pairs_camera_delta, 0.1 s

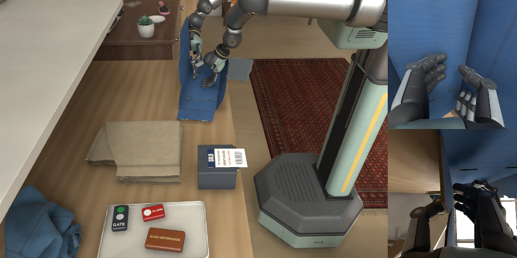R -19 -298 1411, -11 94 -31, 99 9 -9, 4, tips 0 -11 141, 23 10 143, 0 10 143, -23 10 143. L 28 -217 1353, -53 60 60, -83 -49 -25, 23, tips 0 21 145, 23 -19 147, 0 -19 147, -23 -19 147. Base. Camera 721, -1 -77 -64

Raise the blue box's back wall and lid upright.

R: position x=+0 y=+2 z=+4 rotation rx=+0.3 ry=+0.7 rz=-0.8 grip=-4 thumb thumb_x=+0 thumb_y=+9 thumb_z=-4 index index_x=+0 index_y=-1 index_z=+0 middle middle_x=+0 middle_y=-1 middle_z=+0 ring ring_x=+0 ring_y=-1 ring_z=+0 | L: position x=+2 y=+6 z=+6 rotation rx=+0.1 ry=+0.1 rz=-0.1 grip=+9 thumb thumb_x=+0 thumb_y=+0 thumb_z=-1 index index_x=+0 index_y=-10 index_z=+2 middle middle_x=+0 middle_y=-9 middle_z=+3 ring ring_x=+0 ring_y=-9 ring_z=+2
